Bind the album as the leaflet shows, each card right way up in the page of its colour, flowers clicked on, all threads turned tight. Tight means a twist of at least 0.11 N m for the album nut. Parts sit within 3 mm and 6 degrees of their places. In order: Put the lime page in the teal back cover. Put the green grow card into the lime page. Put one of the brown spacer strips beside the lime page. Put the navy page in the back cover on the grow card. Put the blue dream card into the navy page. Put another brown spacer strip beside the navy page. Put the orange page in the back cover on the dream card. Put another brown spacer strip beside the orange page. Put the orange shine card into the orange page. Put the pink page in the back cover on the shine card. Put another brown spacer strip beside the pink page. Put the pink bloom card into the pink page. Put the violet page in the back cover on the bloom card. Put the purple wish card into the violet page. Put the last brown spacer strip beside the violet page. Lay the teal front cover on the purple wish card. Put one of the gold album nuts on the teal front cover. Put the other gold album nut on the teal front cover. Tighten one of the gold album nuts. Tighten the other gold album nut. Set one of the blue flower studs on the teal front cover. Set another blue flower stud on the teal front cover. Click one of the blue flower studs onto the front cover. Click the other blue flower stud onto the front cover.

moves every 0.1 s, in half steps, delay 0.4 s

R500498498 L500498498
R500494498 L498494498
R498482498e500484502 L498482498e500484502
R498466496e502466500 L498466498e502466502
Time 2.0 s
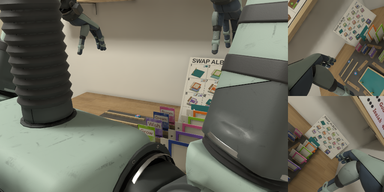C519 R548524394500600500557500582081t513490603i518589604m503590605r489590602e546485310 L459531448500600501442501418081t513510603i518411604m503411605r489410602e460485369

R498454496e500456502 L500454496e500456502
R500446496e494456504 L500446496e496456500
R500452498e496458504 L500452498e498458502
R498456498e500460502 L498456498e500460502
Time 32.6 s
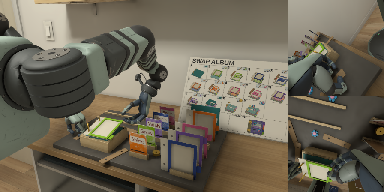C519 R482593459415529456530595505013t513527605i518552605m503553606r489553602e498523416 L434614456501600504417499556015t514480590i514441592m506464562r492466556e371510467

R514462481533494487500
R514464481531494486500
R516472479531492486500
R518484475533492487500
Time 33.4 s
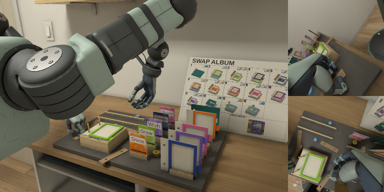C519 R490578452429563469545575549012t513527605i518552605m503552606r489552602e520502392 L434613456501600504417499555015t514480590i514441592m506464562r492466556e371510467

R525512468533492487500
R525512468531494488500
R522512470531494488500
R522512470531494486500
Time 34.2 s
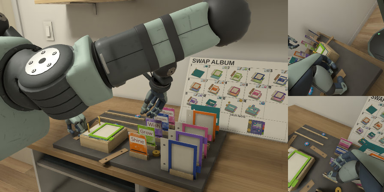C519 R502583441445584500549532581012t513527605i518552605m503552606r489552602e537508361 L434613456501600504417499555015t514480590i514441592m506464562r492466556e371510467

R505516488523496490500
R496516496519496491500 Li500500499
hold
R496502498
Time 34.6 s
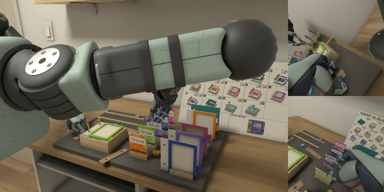C519 R507586435453586518547507588012t513527605i518552605m503552606r489552602e541518343 L434613456501600504417499555015t514480590i514441592m506464562r492466556e371510467

Li499499500
hold
hold
L498508498
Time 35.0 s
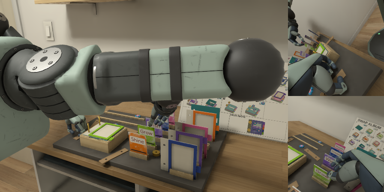C519 R507589434457586527544494589012t513527605i518552605m503552606r489552602e541525337 L434613456501600504417499555015t514480590i514442591m506464562r492466556e371510467

L496516498500498500500
L496520498
R500500500 L500516500502500502500
hold
Li500500501
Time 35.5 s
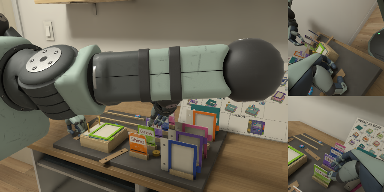C519 R507589434457586527544495589012t513527605i518552605m503552606r489552602e541525337 L434614456502600504417499555015t514480590i514441591m506464562r492466556e371510467

hold
hold
hold
L498500498
hold
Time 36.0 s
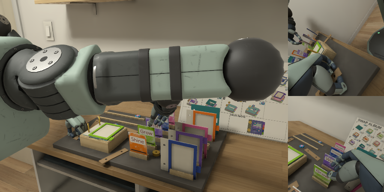C519 R507589434457586527544495589012t513527605i518552605m503552606r489552602e541525337 L434617456501600504417498555014t514480590i514442591m506464562r492466556e372512468

Li500498500
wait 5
R494508498504500498500 Lt500497500i500503500
R488520497506500496500 Lt500495500i500505500
R486526501504500496500
R486524505 Li500505500
R490516505 Lt500502500i500501500
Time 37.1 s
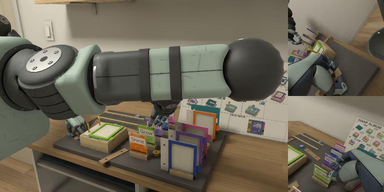C519 R507589435457586527544494589012t513527605i518552605m503552606r489552602e541525337 L434617456501600504416498555015t514480590i514442591m506464562r492466556e372512468

Lt500500499i500502499m500500499r500500499
Lt500498498i501503498m500500497r500500497
Lt501496499i501504499
Lm500500497
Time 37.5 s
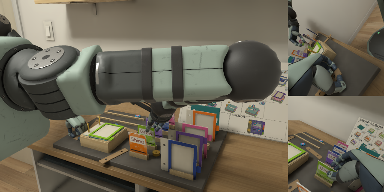C519 R504595435459586529544491589012t513527605i518552605m503552606r489552602e541526340 L434617456501600504417498555009t514476591i515446592m506464562r492466556e372512468

Lt500497499m500500497r500500498
Lr500500498
Lm500500497r500500498
hold
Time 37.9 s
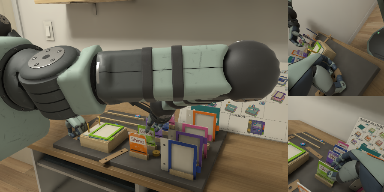C519 R504595435459586529544491589012t513527605i518552605m503552606r489552602e541526340 L434617456501600504417498555009t514477590i515446591m506464559r492466553e372512468

Li500504498r500499498
Lm500499499
L496500498
L487500489
L477500480r500499499
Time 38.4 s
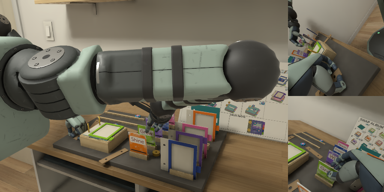C519 R504595435459586529544491589012t513527605i518552605m503552606r489552602e541526340 L434617456501600504417498555009t514477591i515446592m506463555r492466550e372512468

L474498476
L474498474
L474498476
L478498478498500500500
L485498487
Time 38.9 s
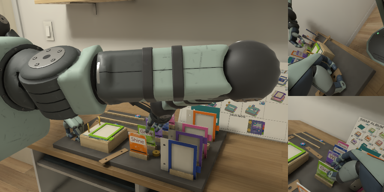C519 R504595435459586529544491589012t513527605i518552605m503552606r489552602e541526340 L432617454501600504416498555010t514477591i515446591m506463555r492465549e370512468

hold
hold
hold
hold
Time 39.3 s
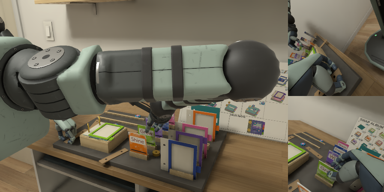C519 R504595435459586529544491589012t513527605i518552605m503552606r489552602e541526340 L426617449501600504417498555010t514477591i515446591m506463555r492464548e366511467

Rt500503500i500498500m500497500r500498500 Li501503499
Rt500506500i500495500m500494500r500494500 Lt500499500i500501500
Ri500495500m500494500 Lt500501500i500499500
Rt500506500i500494500m500494500r500494500
Rt500506500i500494500m500495500r500494500 Lt500502500i500498500
Rt500502499i500497500m500498499r500494500 Lt499504500i499495500m500501503r500501503
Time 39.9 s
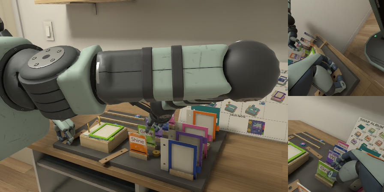C519 R504595435459586529544491589011t513527605i518552605m503551606r489552602e541526340 L426617448501600504417498555010t514477591i515446591m506463555r492464548e366511467

Rt500506497i499497498m501497498r500495499 Lt499506500i499493500m500500505r500501504
Rt501512495i499496497m501497497r501497499 Lt500504500m500500505r500501505
Rt501515494i499496497m501497498r501497498 Lm500500505r500501504
Rt501514495 Lr500501503
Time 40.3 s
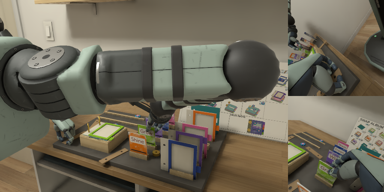C519 R504595435459586529544491589000t513533605i518545606m503545606r489545603e541526340 L426617448501600504417498555011t514478591i515445592m506463555r492464548e366511467

Rt501513495i500495498m500496498
Lr500500501
L498498498
L500486500
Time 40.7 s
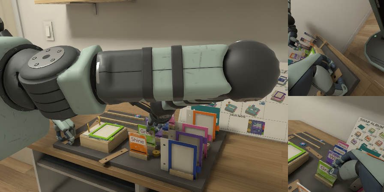C519 R504595435459586529544491589000t513534604i517544605m504544605r489543603e541526340 L426617449500600504417498555019t514483591i514439592m506463560r492466553e366511467

R496494498 L502474504
R496472500 L513472519
R492448501 L521478536498500500500e508494499
R477434510496500504500 L521498536496500502500e514512505
R462432521490500505500 L514516527496500502500e517522507
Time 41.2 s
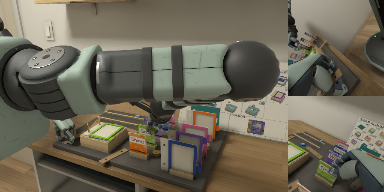C519 R504595435459586529544491589000t513534604i518544605m503544605r489544603e541526340 L426616449500600503416498555019t514483591i514438592m506463562r492466555e366510467

R456456527481498511500 L505514514
R458482527475498516500 L500504504
R458494525471498518500
R460498525471498518500
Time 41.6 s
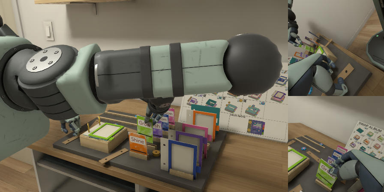C519 R502586436458586528544492589000t513535604i518545605m503543605r489542602e541522341 L430612454500600502417499555019t514483591i514438592m506463562r492466555e367508466

R462500525471498518500
R462498527470498520500e478486571
R460500525470498520500
R462502523473498518500
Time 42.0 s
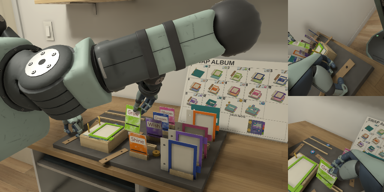C519 R492580442448585512543513590000t513535604i518545605m503543605r490542602e538510356 L431614457500600501417499555019t514483591i514438592m506463562r492466555e368510467

R464508523473498518500m500497499
R466516521471498518500
R470526520473498518500
R473534516473498518500
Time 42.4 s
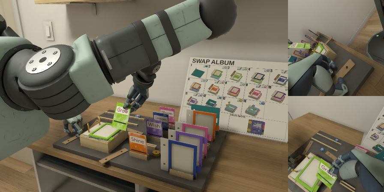C519 R484580447436577493537539584000t513535604i518545605m503543605r490542602e534506372 L431614457500600501417499555019t514483591i514438592m506463562r492466555e368510467

R477536514473498518500
R479536512473498518500
R487534507477498514500
R494528502483498511500
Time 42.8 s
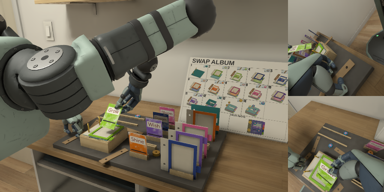C519 R476583452427564476529561574000t513535604i518545605m503543605r490542602e528507385 L431614456500600501417499555019t514483591i514438592m506463562r492466555e368510467

R498514498492500505500
R500504498498500502500
hold
R500498498
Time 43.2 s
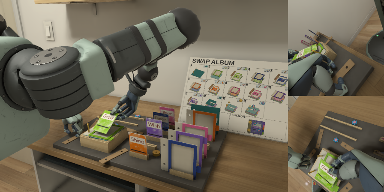C519 R471591455420547463519578560000t513535604i518545605m503543605r490542602e523514396 L431614457500600501417499555019t514483591i514438592m506463562r492466555e368510467

hold
hold
hold
R502498498
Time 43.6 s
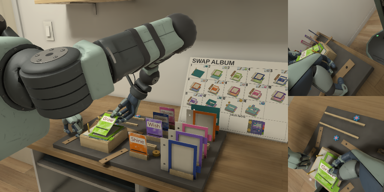C519 R471593455419543461516581557000t513535604i518545605m503543605r490542602e522517398 L431614456500600501417499555019t514483591i514438592m506463562r492466555e368510467

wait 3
R498502500500498502500 L500508498498502500500
R496504500500494502500 L502516498498504500500
R496506500500492502500 L502516498
R496504500500494504500 L500510500
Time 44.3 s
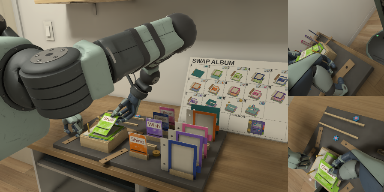C519 R471592455419544461516581557000t513535604i518545605m503543605r490542602e522516398 L431614457500600501417499555019t514483591i514438592m506463562r492466555e368510467

R496504498500494504500 L498506498
R496506498500494502500
R496508498500496502500
R498508498 L498500498
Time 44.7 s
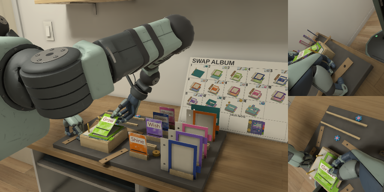C519 R471593455420542458512581557000t513535604i518545605m503543605r490542602e521517399 L431617457500600500418500557019t514483591i514438592m506463562r492466555e370512468

R502504496500500496500
R502502494499500492500
R498502496
R498506500498500498500
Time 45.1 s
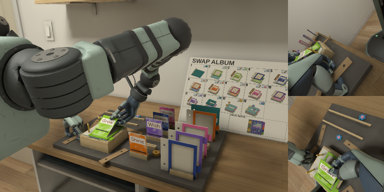C519 R470595455421540454509582557000t513535604i518545605m503543605r490542602e519519401 L431617457500600500418500557019t514483591i514438591m506463562r492466555e370513468

R498508500498500498500
R496508498
R498506498500500498500
R498502498
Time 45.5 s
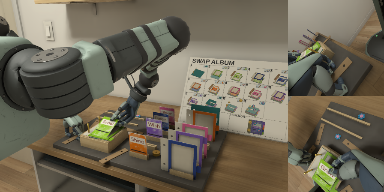C519 R471596455422543454512582556000t513535604i518545605m503543605r490541602e519518401 L431617457500600500418500557019t514483591i514438591m506463562r492466555e370513468

hold
hold
Li500499501
hold
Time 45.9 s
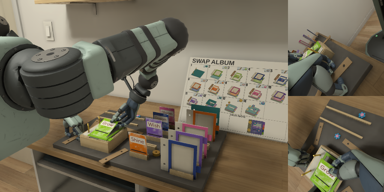C519 R470598455423543454513582556000t513535604i518546605m503543605r490541602e518519402 L431617457500600500418500557019t514483591i514438591m506463562r492466555e370513468

hold
R498498496
hold
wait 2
R500496496504504498500 Lt500496500i500503500
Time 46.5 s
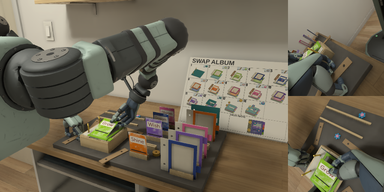C519 R470598455423543454513582556000t513535604i518546605m503543605r490541602e518519402 L431617457500600500418500557020t514483591i514438591m506463562r492466555e370513468

R504490494506506496500 L500500498t500495500i500505500
R504492494
R504498496500502496500 Li501505500
R500502498498500496500 Li500505500
R498502498498500496500 Lt500499500
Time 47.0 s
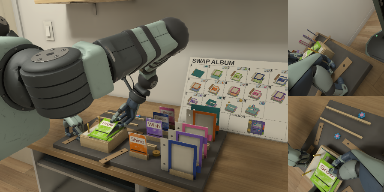C519 R470598455422544455514581557000t513535604i518546605m503543605r490541602e518518401 L431617457500600500418500557019t514482591i514438591m506463562r492466555e370513468

R498502498498500496500 Lt501498500i501505500
R498502498498500496500 Lt501497500i501505500
R496500496 Lt500500499i500501500
Lt500498498i500503498m500500499r500500499
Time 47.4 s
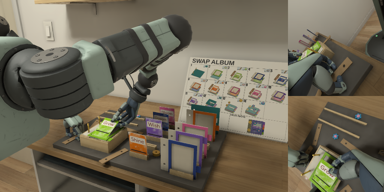C519 R471597455423547457517580557000t513535604i518546605m503543605r490541602e519517400 L431617456500600500418500557011t514478591i514444591m506463562r492466555e370513468

Lt500497498m500500497r500500497
Rt499511496m500498499 Lt500495499i500504499
Lt500496499i501504499m500500497
Lm500500497r500500498
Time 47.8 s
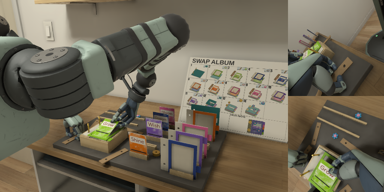C519 R471598454424548457519580556000t513535604i518546605m503543605r490541602e518517401 L431617457500600500418500557010t514477591i515447592m506463562r492466555e370513468

Li501505498r500500498
L500498498
L500486498m500500497r500500498
L500468498
